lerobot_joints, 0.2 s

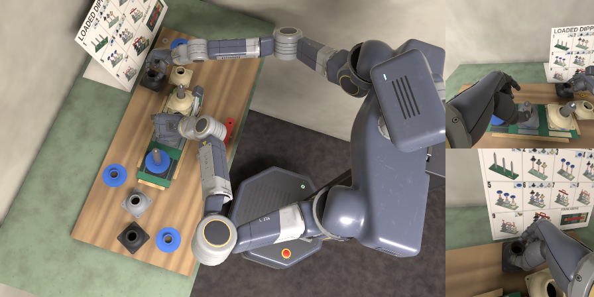R joints 30 59 -74 52 38 -39 70, 727 -191 72, 25 44 -87, 87 -49 0, 19, tips 15 22 125, 15 69 126, 6 44 73, -10 40 65, -21 39 59. L joints 27 99 -104 96 51 -55 119, 583 18 233, 18 -46 -87, -93 -37 0, 36, tips 15 -12 125, 15 -81 126, 6 -44 73, -10 -40 63, -22 -39 56. Torso joints 674. Base. Camera 378 457 1343, 1 -34 -94, -95 -30 10
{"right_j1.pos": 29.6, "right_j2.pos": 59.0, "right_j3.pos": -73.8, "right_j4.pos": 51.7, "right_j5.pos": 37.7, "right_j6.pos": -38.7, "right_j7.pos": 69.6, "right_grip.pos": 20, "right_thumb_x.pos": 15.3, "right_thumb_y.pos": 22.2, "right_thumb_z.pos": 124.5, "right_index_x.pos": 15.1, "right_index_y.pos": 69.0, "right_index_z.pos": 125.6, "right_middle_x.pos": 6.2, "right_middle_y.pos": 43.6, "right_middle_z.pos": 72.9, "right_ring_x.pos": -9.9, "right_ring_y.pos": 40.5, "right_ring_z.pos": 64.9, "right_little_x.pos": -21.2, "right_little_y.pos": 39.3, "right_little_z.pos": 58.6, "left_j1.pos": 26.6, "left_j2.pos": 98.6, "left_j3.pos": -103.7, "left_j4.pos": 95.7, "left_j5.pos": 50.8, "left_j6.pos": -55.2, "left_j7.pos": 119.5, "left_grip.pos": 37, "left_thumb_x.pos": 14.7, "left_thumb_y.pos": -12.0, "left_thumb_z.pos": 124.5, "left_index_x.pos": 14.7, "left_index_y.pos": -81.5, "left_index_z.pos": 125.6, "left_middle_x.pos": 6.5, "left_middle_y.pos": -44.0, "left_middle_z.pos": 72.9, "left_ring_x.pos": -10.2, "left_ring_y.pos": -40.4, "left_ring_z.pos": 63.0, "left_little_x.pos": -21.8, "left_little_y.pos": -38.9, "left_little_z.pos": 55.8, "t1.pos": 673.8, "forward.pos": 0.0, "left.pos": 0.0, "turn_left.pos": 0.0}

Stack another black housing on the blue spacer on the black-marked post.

{"right_j1.pos": 30.9, "right_j2.pos": 61.7, "right_j3.pos": -73.2, "right_j4.pos": 55.7, "right_j5.pos": 39.0, "right_j6.pos": -43.2, "right_j7.pos": 69.9, "right_grip.pos": 4, "right_thumb_x.pos": 16.3, "right_thumb_y.pos": 40.1, "right_thumb_z.pos": 120.0, "right_index_x.pos": 17.1, "right_index_y.pos": 51.5, "right_index_z.pos": 120.6, "right_middle_x.pos": 6.2, "right_middle_y.pos": 43.6, "right_middle_z.pos": 69.9, "right_ring_x.pos": -9.9, "right_ring_y.pos": 40.3, "right_ring_z.pos": 61.9, "right_little_x.pos": -20.6, "right_little_y.pos": 39.2, "right_little_z.pos": 56.1, "left_j1.pos": 36.4, "left_j2.pos": 101.9, "left_j3.pos": -100.9, "left_j4.pos": 101.0, "left_j5.pos": 56.7, "left_j6.pos": -50.5, "left_j7.pos": 110.9, "left_grip.pos": 37, "left_thumb_x.pos": 14.8, "left_thumb_y.pos": -11.9, "left_thumb_z.pos": 124.5, "left_index_x.pos": 14.7, "left_index_y.pos": -81.7, "left_index_z.pos": 125.6, "left_middle_x.pos": 6.5, "left_middle_y.pos": -43.2, "left_middle_z.pos": 74.3, "left_ring_x.pos": -10.2, "left_ring_y.pos": -40.4, "left_ring_z.pos": 64.6, "left_little_x.pos": -20.9, "left_little_y.pos": -39.3, "left_little_z.pos": 57.4, "t1.pos": 673.4, "forward.pos": 0.0, "left.pos": 0.1, "turn_left.pos": 0.0}
